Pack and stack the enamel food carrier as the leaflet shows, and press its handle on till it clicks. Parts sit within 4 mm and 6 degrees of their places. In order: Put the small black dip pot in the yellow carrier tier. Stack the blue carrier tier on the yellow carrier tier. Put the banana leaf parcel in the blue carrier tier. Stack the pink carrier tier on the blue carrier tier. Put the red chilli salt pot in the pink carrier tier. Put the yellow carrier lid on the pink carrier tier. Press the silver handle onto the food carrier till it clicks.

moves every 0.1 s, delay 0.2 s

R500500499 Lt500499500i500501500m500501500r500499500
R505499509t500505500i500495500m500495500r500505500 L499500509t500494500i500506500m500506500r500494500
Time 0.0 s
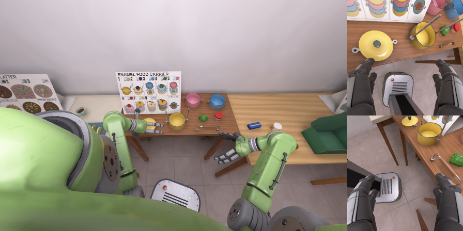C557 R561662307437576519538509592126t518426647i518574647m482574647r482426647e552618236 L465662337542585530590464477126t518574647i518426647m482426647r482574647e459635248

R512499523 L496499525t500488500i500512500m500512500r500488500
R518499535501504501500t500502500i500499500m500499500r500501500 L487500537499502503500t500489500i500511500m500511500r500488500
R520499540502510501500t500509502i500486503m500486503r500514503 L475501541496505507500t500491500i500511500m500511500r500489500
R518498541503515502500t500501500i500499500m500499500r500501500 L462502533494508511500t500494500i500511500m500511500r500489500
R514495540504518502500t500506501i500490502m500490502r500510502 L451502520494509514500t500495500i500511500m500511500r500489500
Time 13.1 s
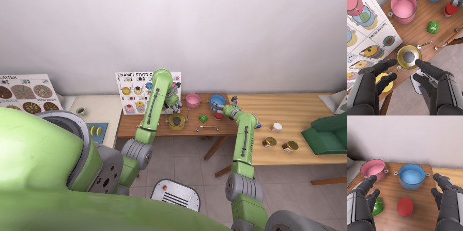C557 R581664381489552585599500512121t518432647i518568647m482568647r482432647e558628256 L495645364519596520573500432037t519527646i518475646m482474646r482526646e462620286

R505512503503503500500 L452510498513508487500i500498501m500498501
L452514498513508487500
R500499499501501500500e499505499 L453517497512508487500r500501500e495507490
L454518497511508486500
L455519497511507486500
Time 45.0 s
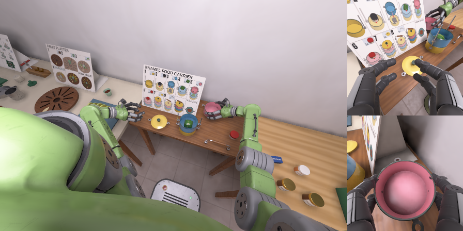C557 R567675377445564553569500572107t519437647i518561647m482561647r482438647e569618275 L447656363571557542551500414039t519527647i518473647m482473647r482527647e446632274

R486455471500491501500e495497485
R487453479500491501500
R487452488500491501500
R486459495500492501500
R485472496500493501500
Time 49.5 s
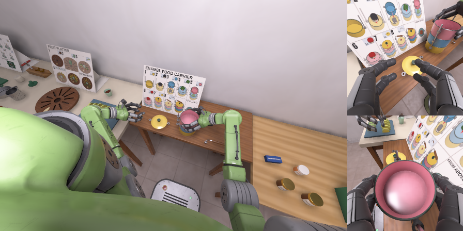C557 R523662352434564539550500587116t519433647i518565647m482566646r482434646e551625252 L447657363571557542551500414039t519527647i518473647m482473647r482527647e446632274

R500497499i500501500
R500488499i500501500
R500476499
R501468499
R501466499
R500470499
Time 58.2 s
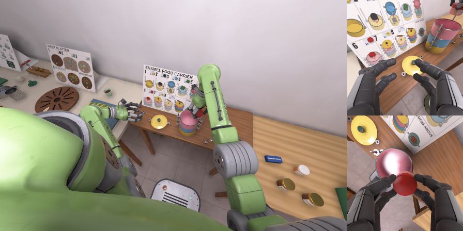C557 R531641351500600500588500547036t519474646i518527646m482527646r482473646e541594276 L447657363571557542551500414039t519527647i518473647m482473647r482527647e447632274

Re498503500
R501499498
hold
hold
hold
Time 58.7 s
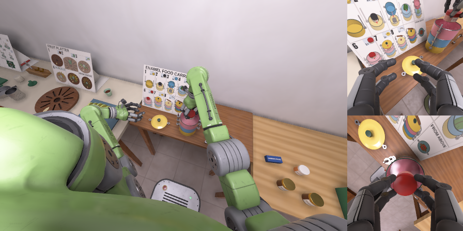C557 R523645352500600500587500550036t519474646i518527646m482527646r482473646e538596277 L447657363571557542551500414039t519527647i518473647m482473647r482527647e447632274

R501499499
hold
hold
R502510498
R502522498499500500500
R502528498
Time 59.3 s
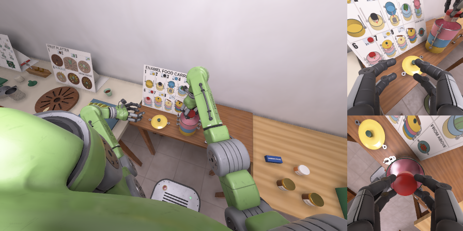C557 R523645352500600500587500550036t519474646i518527646m482527646r482473646e538596277 L447657363571557542551500414039t519527647i518473647m482473647r482527647e447632274

R501526499
R500521499
R500515498
R500507498
hold
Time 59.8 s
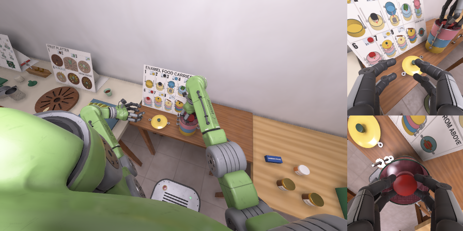C557 R523657352500600499587500550036t519474646i518527646m482527646r482473646e538602277 L447657363571557542551500414039t519527647i518473647m482473647r482527647e447632274

hold
Rt500506498i500491498m500490498r500509498
Rt500502499i500497499m500497499r500503499
R501498499t500499500i500501500m500501500r500499500
R501497499t500499500i500501500m500501500r500499500
R501496499t500498500i500502500m500502500r500499500
R501495498t500498500i500502500m500502500r500498500
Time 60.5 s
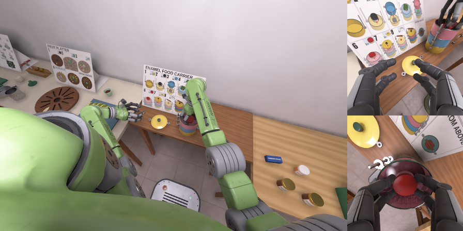C557 R523659352500600499587500550039t519473646i518528646m482528646r482472646e538603277 L447657363571557542551500414039t519527647i518473647m482473647r482527647e447632274

R501493498t500498500i500502500m500502500r500498500e500501501 Le500499501
R500490498t500498500
R500484499
R501477499501500501500
R501476498504500503500
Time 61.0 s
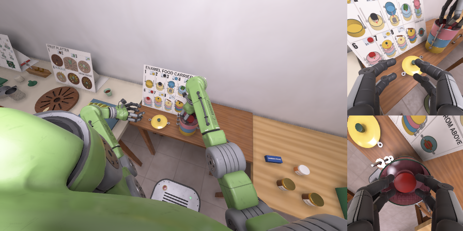C557 R523656352500600500587500550044t519470647i518530646m482530646r482470646e538603277 L447657363571557542551500414039t519527647i518473647m482473647r482527647e447631274

R501479497507500504500
R501486497508500505500
R501492498507500505500
R501497499504500503500
hold
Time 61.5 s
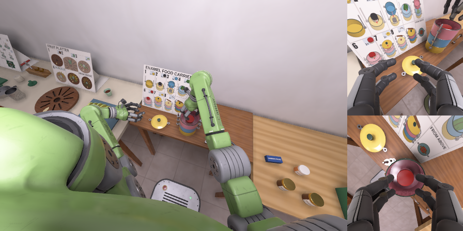C557 R523646352495600508587500550045t519469647i518530646m482530646r482469646e540601273 L447657363571557542551500414039t519527647i518473647m482473647r482527647e447631274

hold
hold
R501499498 B499500499
B493500490
B482498473
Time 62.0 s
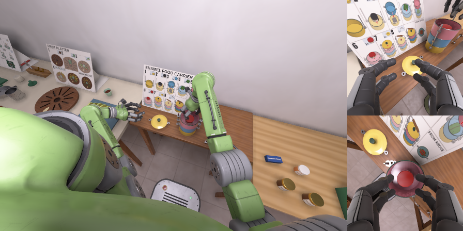C557 R523645352493599512587501550045t519469647i518530646m482530646r482469646e541602271 L447657363571557542551500414039t519527647i518473647m482473647r482527647e447631274

B469497454
B460496441
B456497436
B458497439
B465497449
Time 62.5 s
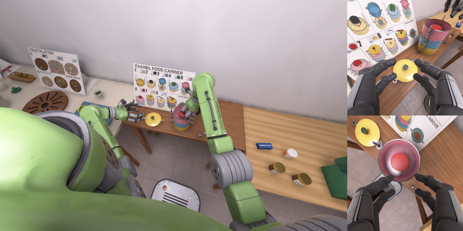C557 R523646350493599511587501550045t519469647i518530646m482530646r482469646e540602268 L447657362571557542551500414039t519527647i518473647m482473647r482527647e447631271

B476497465
B490499484
hold
hold
hold
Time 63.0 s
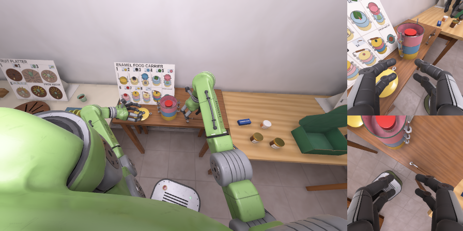C556 R523645353493599512587500550045t519469647i518530646m482530646r482469646e541602274 L448656365571557542551500414039t519527647i518473647m482473647r482527647e447631277

hold
hold
hold
hold
hold
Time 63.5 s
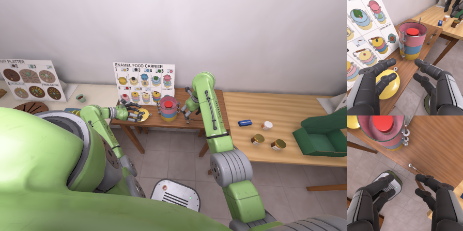C557 R523645352492599511587501550045t519469647i518530646m482530646r482469646e540602270 L447657363571557542551500414039t519527647i518473647m482473647r482527647e447631273

hold
hold
L491503503
L481508507500501500500
L474517513
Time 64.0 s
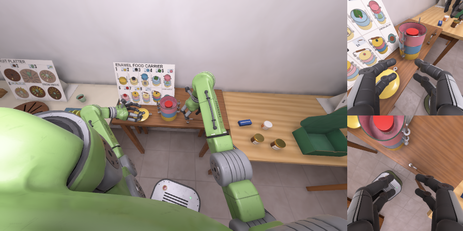C557 R523645352493599511587501550045t519469647i518530646m482530646r482469646e541602271 L447657363571557542551500414039t519527647i518473647m482473647r482527647e447631274

L471525518500501500500
L472527520500501501500
L475525518
L482520513
L488514508500500501500
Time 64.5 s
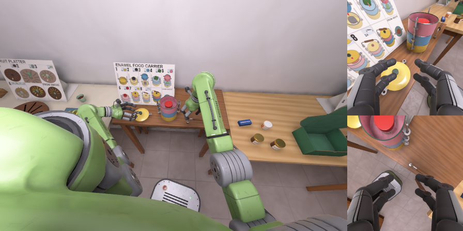C557 R523645352493599512587501550045t519469647i518530646m482530646r482469646e541602271 L435666371572557540549499413039t519527647i518473647m482473647r482527647e437630285

L494507503
L498501500
hold
hold
hold
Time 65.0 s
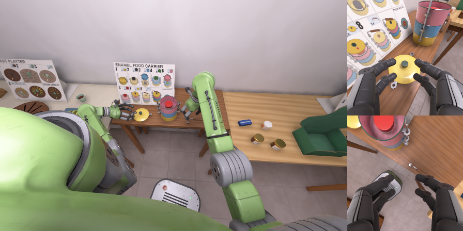C557 R523645352493599512587501550045t519469647i518530646m482530646r482469646e541602271 L429673376572557539548499412039t519527647i518473647m482473647r482527647e432629291

hold
hold
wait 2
L510506504
L519513509
L523516511501500501500
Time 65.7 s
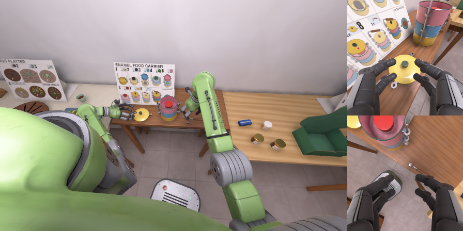C557 R523645352493599511587501550045t519469647i518530646m482530646r482469646e541602271 L429673376572557540548500413039t519527647i518473647m482473647r482527647e432629291

L520514510
L517512508
L514510506500500500500
L509506503
hold
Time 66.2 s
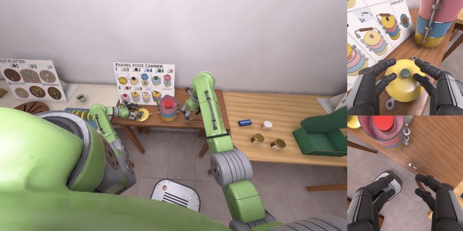C557 R523645352493599511587501550045t519469647i518530646m482530646r482469646e541602271 L439681381572557540548501412039t519527647i518473647m482473647r482527647e435631292

hold
hold
Lt500492501i500504501m500504501r500496501
hold
Lt500491500i500504501m500504501r500496501
Lt500490499i500506500m500504501r500496501
